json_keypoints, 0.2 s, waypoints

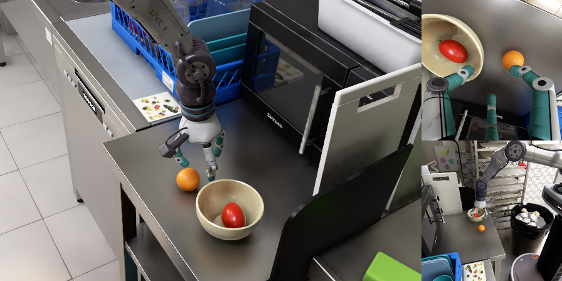R 508 -161 101, 14 -5 -99, 22 98 -2, 60, tips 0 -37 123, 32 18 123, -32 19 123. Camera 102 -719 733, 46 62 -64, 84 -54 8
{"arm": {"points": [491.1, -154.8, 219.4, 499.4, -200.1, 101.7, 516.7, -121.9, 100.0], "thumb": [0.0, -36.5, 122.8], "index": [31.7, 18.3, 123.1], "middle": [-32.2, 18.6, 123.0]}}

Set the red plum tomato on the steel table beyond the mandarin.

{"arm": {"points": [491.8, -192.5, 219.1, 509.9, -241.6, 103.9, 514.8, -161.6, 98.6], "thumb": [0.0, -36.3, 122.9], "index": [32.0, 18.5, 123.1], "middle": [-33.0, 19.0, 123.0]}}
